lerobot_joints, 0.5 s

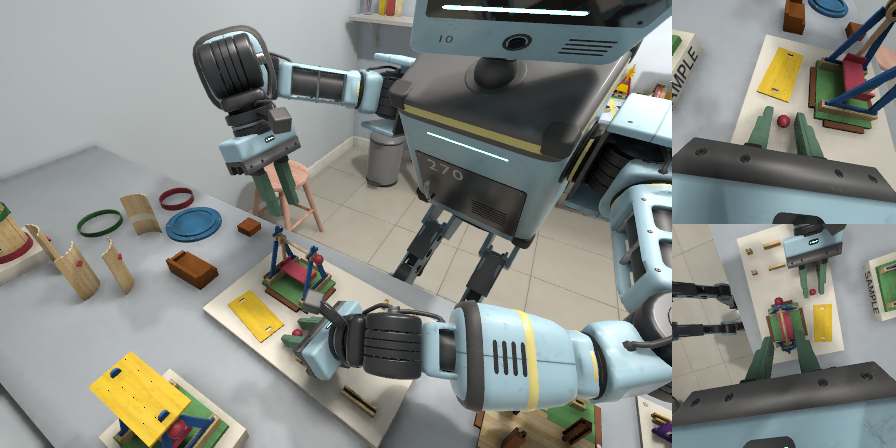R joints 133 38 -80 92 -67 91 -39, 530 -137 1014, -4 35 -94, 99 13 0, 30. L joints 112 25 -91 81 -66 39 -44, 604 -32 833, 11 -77 -62, -99 -13 -2, 30. Torso joints 327. Base. Camera 784 217 1326, -57 -52 -64, -69 72 2
{"right_j1.pos": 133.2, "right_j2.pos": 38.4, "right_j3.pos": -79.7, "right_j4.pos": 92.3, "right_j5.pos": -67.2, "right_j6.pos": 90.7, "right_j7.pos": -39.2, "right_grip.pos": 27, "left_j1.pos": 112.5, "left_j2.pos": 25.1, "left_j3.pos": -91.5, "left_j4.pos": 80.8, "left_j5.pos": -65.7, "left_j6.pos": 38.9, "left_j7.pos": -44.0, "left_grip.pos": 28, "t1.pos": 327.1, "forward.pos": 0.0, "left.pos": 0.0, "turn_left.pos": 0.0}

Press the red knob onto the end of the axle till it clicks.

{"right_j1.pos": 127.9, "right_j2.pos": 31.5, "right_j3.pos": -82.2, "right_j4.pos": 86.3, "right_j5.pos": -72.5, "right_j6.pos": 85.5, "right_j7.pos": -41.0, "right_grip.pos": 27, "left_j1.pos": 113.5, "left_j2.pos": 31.2, "left_j3.pos": -89.2, "left_j4.pos": 87.7, "left_j5.pos": -64.4, "left_j6.pos": 39.2, "left_j7.pos": -43.0, "left_grip.pos": 28, "t1.pos": 327.1, "forward.pos": -0.1, "left.pos": -0.2, "turn_left.pos": 0.0}
